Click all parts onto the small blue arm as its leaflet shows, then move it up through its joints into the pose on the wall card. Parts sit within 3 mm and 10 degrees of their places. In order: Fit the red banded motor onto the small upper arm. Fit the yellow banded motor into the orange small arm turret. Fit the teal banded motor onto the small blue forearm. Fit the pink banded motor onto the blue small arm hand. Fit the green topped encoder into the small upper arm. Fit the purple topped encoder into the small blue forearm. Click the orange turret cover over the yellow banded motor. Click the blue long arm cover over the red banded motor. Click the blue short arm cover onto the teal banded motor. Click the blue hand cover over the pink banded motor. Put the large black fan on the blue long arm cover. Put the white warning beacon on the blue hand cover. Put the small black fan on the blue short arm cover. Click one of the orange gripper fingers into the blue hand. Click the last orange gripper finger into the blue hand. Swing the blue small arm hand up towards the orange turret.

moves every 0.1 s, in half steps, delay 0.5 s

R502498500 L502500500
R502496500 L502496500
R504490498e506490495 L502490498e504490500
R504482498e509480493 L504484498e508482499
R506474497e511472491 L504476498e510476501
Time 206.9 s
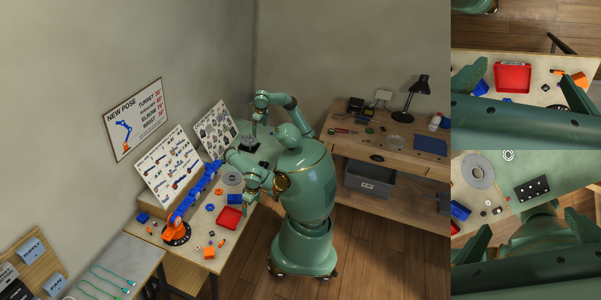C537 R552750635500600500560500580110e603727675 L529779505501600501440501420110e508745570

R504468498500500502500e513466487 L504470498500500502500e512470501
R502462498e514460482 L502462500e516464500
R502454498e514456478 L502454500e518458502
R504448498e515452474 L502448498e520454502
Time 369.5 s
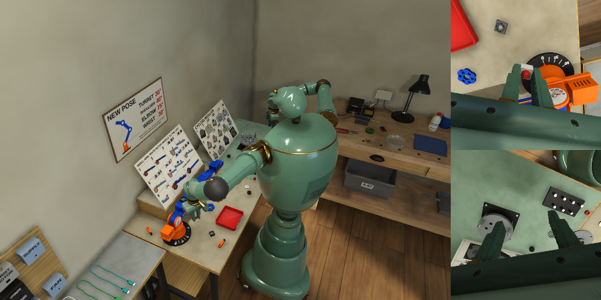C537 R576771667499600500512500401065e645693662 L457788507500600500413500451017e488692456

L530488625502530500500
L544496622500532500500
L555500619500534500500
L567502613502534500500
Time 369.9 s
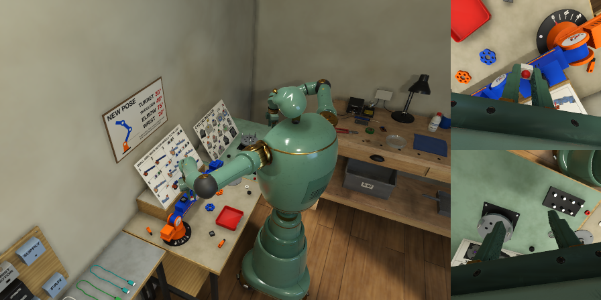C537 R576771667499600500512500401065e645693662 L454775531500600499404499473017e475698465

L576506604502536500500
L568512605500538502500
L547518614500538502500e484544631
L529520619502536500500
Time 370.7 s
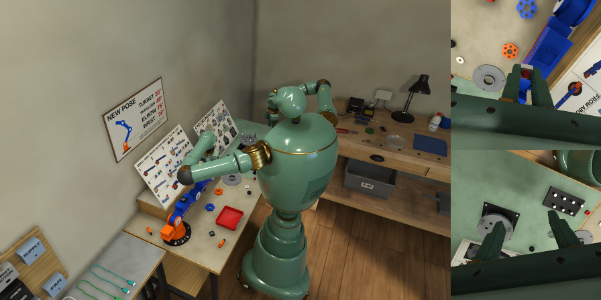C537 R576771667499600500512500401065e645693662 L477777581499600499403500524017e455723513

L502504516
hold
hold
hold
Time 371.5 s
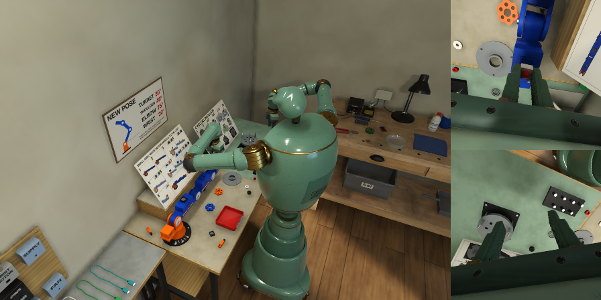C537 R576771667499600500512500401065e645693662 L482781605499600500411500546017e458730537

L500512500
L500508500
L500508500
L500508500
L502508502
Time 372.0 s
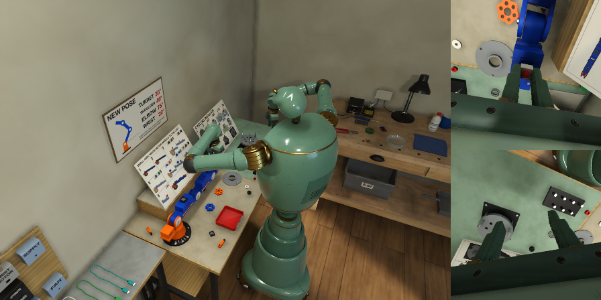C537 R576771667499600500512500401065e645693662 L482784605501600501411500545017e459732536

L502506502
L500506500
L500508498
L500510500
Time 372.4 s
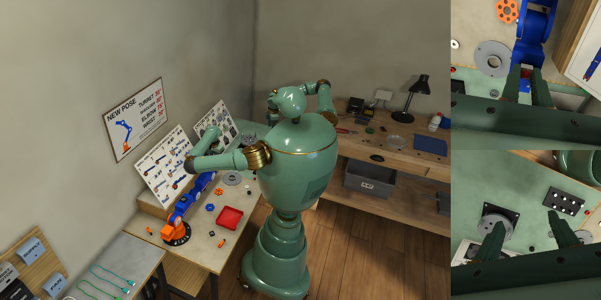C537 R576771667499600500512500401065e645693662 L481786605501600501411500545017e459733536

L500512500
hold
L500510500
L500506500
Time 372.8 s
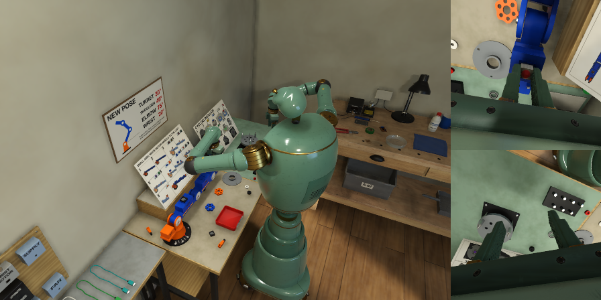C537 R576771667499600500512500401065e645693662 L482788605501600501411500545017e459734536

hold
hold
L502506500500500500526
hold
hold
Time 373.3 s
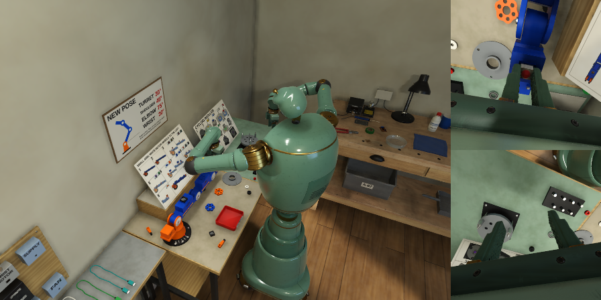C537 R577771667499600500512500401065e645693662 L482788605501600501411500545017e459734536

hold
hold
hold
L500496498
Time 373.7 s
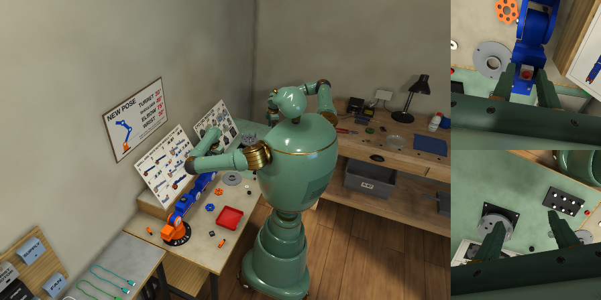C537 R576771667499600500512500401065e645693662 L482789605501600500411501545043e459734536

L500480498
L499464492
L499460472
L498464448500504500500
L495472416502510498500
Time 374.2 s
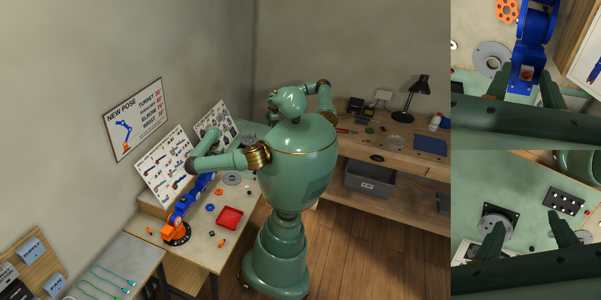C537 R576771667499600500512500401065e645693662 L482789605501600501411500545043e459734536

L492478390502516496500
L485488379501518494500
L473494380501520494500
L451496387501522494500
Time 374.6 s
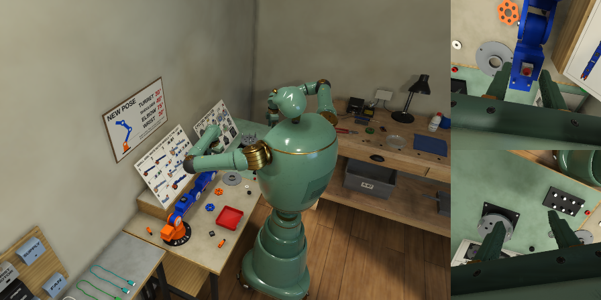C537 R576771668499600500512500401065e645693662 L481782601501600501411500545043e457729531

L436498392501520494500
L437500390502518496500
L447500383502518496500
L458500380502516496500
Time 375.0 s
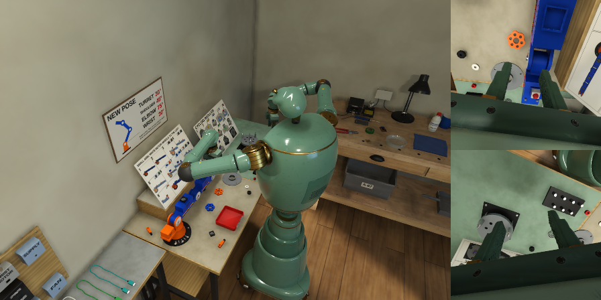C537 R576771667499600500512500401065e645693662 L478778579503600503417501555043e455722504

L468500377502514498500
L480500375502514498500
L492500376502516496500
L506508377502516496500e578454443
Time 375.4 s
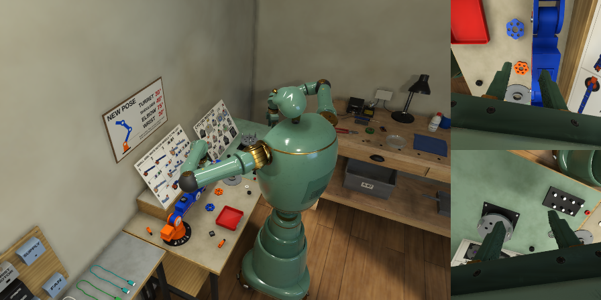C537 R576771667499600500512500401065e645693662 L465777555507600504426502567043e464707479

L521522381504516498500e577472449
L535550401504516498500e556490464
L548578428502516498500e524508481
L555596466502518498500e490526499
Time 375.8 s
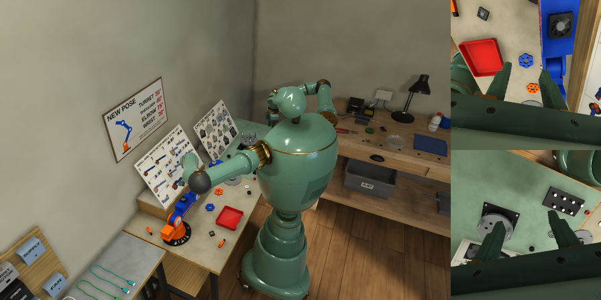C537 R576771667499600500512500401065e645693662 L459777528509599505434502575043e479690463

L558604494504518498500e463540514
L547604507504516498500e447552526
L531598507502516498500e441558535
L516580502502512498500
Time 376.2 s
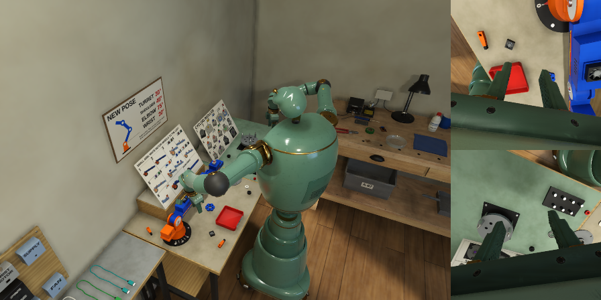C537 R577771667499600500512500401065e645693662 L464786505512599506443502582043e491688455

L506556501502508500500
L502528500
L500508498500502500500
hold
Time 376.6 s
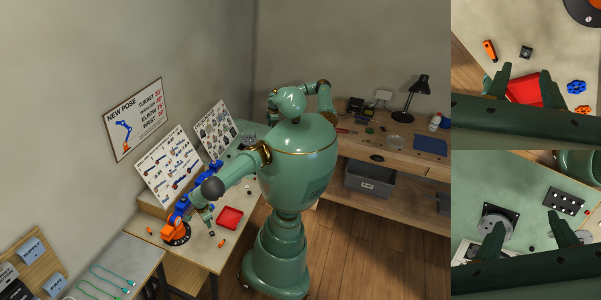C537 R576771667499600500512500401065e645693662 L475809503515599507455501589043e481698460

hold
L505514506500498502500
L509528511500496502500
L507532509
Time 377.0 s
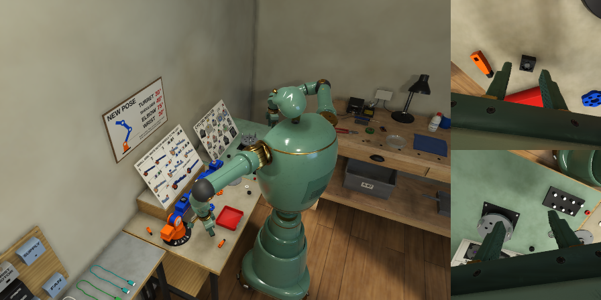C537 R576771667499600500512500401065e645693662 L476819503516598507460500591043e476703464

L504528504
L504516500
hold
hold
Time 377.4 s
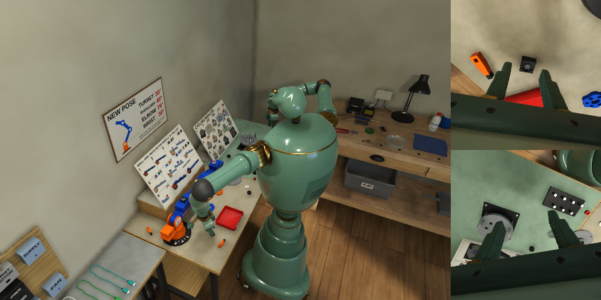C537 R576771667499600500512500401065e645693662 L477821504515599507459500591043e473705466

hold
L500500500500500500460
L500500500500500500460
L500500500500500500460
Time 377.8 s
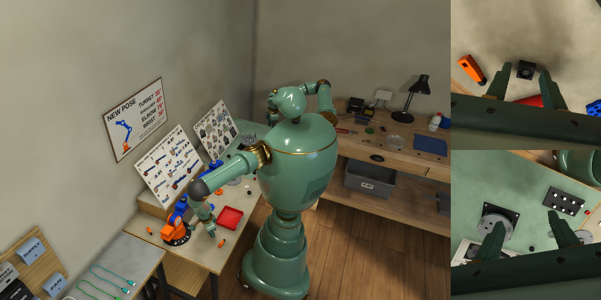C537 R576771667499600500512500401065e645693662 L478826505515599507458500591043e471708469

L500500500500500500490
L500500500500500500490
L500498500500500500490
L500496500
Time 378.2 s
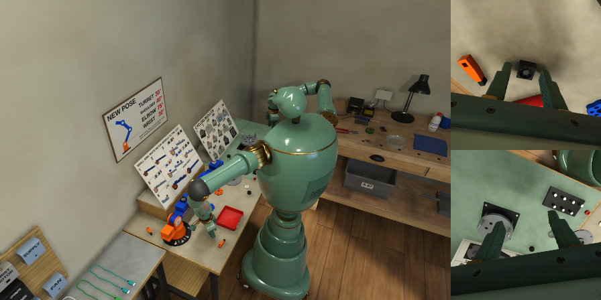C537 R576771667499600500512500401065e645693662 L478826505515599507458500591024e471708469

L502482500
L502466502
L499452506
L496442515500498500500
L487426526500490500500
L474414533500482500500
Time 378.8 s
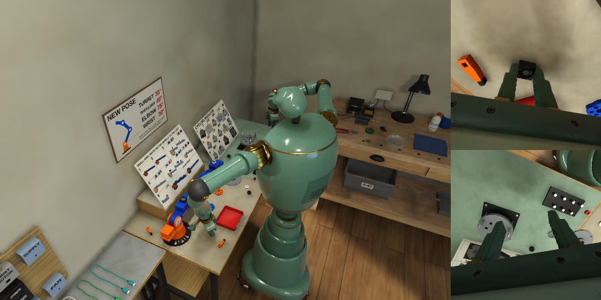C537 R576771667499600500512500401065e645693662 L477826505515599507458500591024e472707468

L456408537500478500500
L444408540498478500500
L445408550498478500500
L451410562500476500500
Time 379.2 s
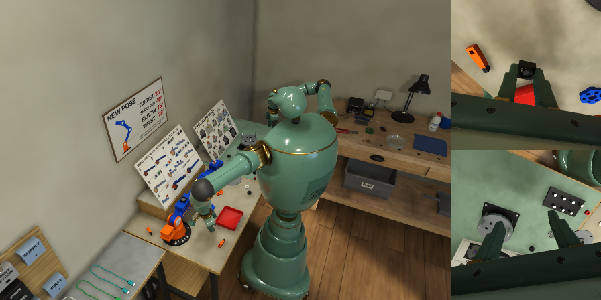C537 R576771667499600500512500401065e645693662 L477814507515599507457500590024e478700462

L462420577500476500500
L476432591500476500500e463522528
L492454606500476500500e448538542
L505474614500476500500
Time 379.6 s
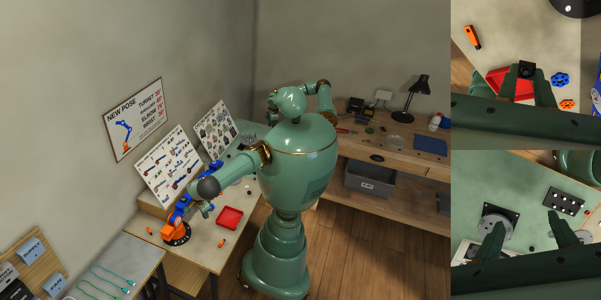C537 R576771667499600500512500401065e645693662 L467794516513599509443500582024e482694460

L517492617502476500500
L525502618502474500500
L522510610502474500500
L513514599502476500500
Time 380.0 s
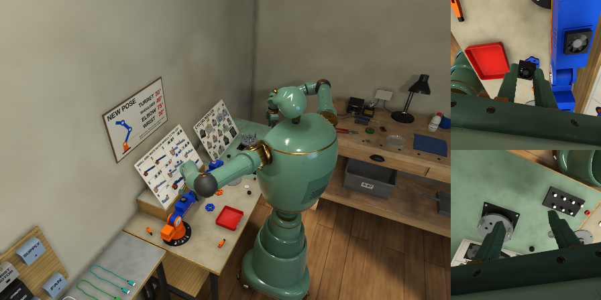C537 R576771667499600500512500401065e645693662 L461778533511599511429500571024e475697465

L502514576502480500500
L496510553502486502500
L495504527
hold
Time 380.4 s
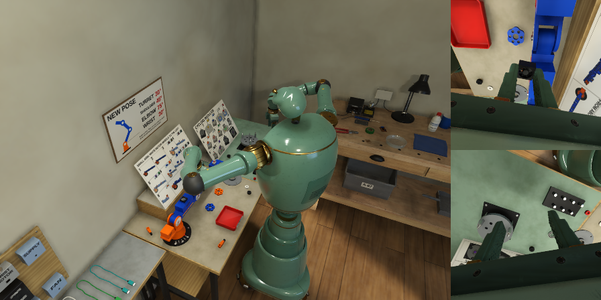C537 R576771667499600500512500401065e645693662 L465777558510599513417501556024e462710482

L500498500500500500500
hold
hold
L498510496
